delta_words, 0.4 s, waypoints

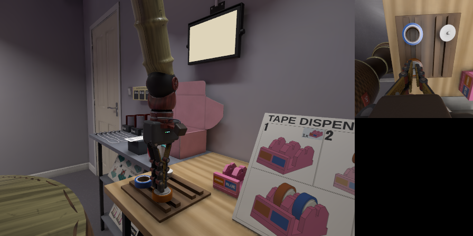R -42 245 490, 0 100 -1, 75 1 67, 6. Base. Camera 308, 0 12 99, 100 -2 0

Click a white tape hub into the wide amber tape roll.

R left 1 up 11 near 1 close 6 B500500500
